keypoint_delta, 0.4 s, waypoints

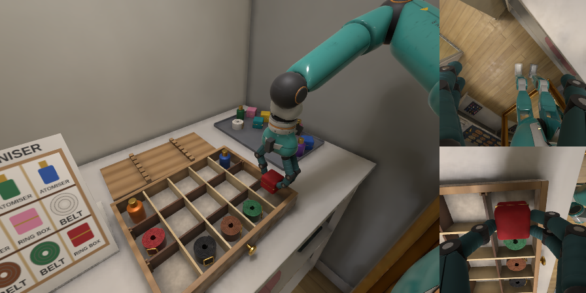R 137 379 391, 1 100 -1, 65 -1 -76, 41, tips 0 -29 145, 12 29 146, -12 29 146. L -155 264 -150, -1 100 0, 17 0 99, 126, tips 0 75 145, 12 -74 147, -12 -74 147. Base. Camera 1323, -1 58 81, 100 2 0

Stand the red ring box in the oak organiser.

R500501498510499489491499511t500511497i500492499m500491498 L500500500 B500500500
